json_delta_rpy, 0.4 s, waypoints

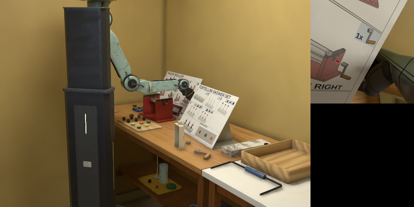R 405 -546 860, 0 0 -100, 33 -94 0, 14, tips 19 38 148, 30 70 150, 8 72 149, -13 49 76. Base. Camera -2002 -795 1523, 95 22 -23, 22 -97 1

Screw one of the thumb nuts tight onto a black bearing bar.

{"arm": {"position": {"x": -4.4, "y": 7.6, "z": 51.4}, "rotation": {"roll": 0.3, "pitch": -0.4, "yaw": 0.2}, "grip": 0.00, "thumb": {"thumb_x": 3.9, "thumb_y": 27.2, "thumb_z": -10.0}, "index": {"index_x": -2.4, "index_y": -13.6, "index_z": -5.3}, "middle": {"middle_x": -0.7, "middle_y": -14.1, "middle_z": -6.0}, "ring": {"ring_x": 0.0, "ring_y": 0.5, "ring_z": -4.5}}, "base": {"forward": -0.7, "left": 0.0, "turn_left": 0.0}}
